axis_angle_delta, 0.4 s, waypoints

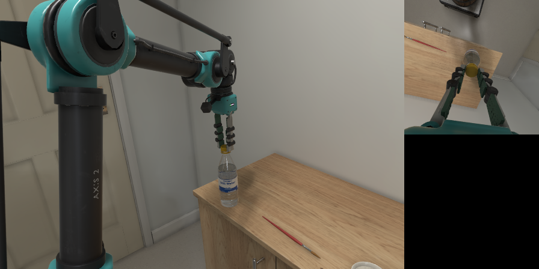R 749 241 227, 0 0 -100, -7 100 0, 30. Camera 204 -465 623, 51 78 -37, 81 -58 -9

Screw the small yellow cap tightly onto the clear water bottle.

position: 0.1 -0.1 -1.7; rotation: 0.00 0.00 -1.00 50.0; gripper: 0.1
